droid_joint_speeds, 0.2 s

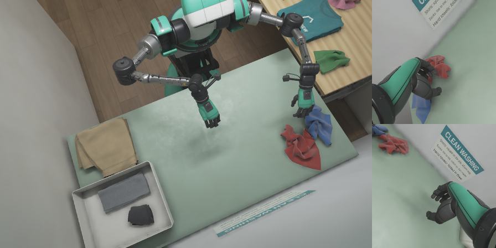R joints 134 54 -98 110 83 -70 48, 573 -148 201, 5 2 -100, 98 20 5, 40, tips 15 19 124, 21 74 125, 4 74 125, -13 75 122, -28 77 109. L joints 98 55 -66 85 75 -65 12, 683 272 137, 10 -3 -99, -95 29 -11, 39, tips 15 -20 124, 21 -74 125, 4 -74 125, -13 -75 122, -28 -77 110. Torso joints 136. Base. Camera 842 -367 1206, -27 9 -96, 38 92 -2

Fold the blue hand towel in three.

[0.00, 0.00, 0.00, 0.00, 0.00, 0.00, 0.00, 0.59, 0.000, 0.000, 0.000, 0.000, 0.000, 0.000, 0.000, 0.000, 0.000, 0.000, 0.000, 0.000, 0.000, 0.000, 0.000, -0.18, 0.14, -0.09, 0.42, -0.71, 0.38, 0.83, 0.53, -0.001, 0.011, 0.000, 0.000, -0.005, 0.000, 0.000, -0.007, 0.000, 0.000, -0.005, 0.000, 0.000, -0.007, 0.000, 0.000, 0.000, 0.000, 0.00]
